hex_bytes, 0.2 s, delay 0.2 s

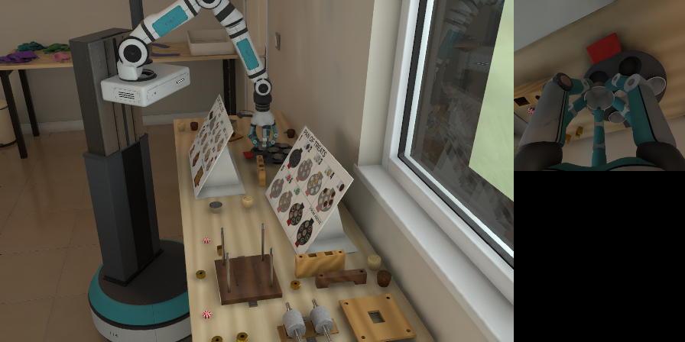R 21 838 1898, 0 100 0, 90 0 43, 42, tips 0 -29 146, 27 -9 146, 17 23 147, -18 23 147, -28 -9 146. Base. Camera 1773, 0 46 89, 100 0 0

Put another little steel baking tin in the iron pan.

7FE8018F0800800800D398008008008008008008077F77F38108047F47F27FF808800800800
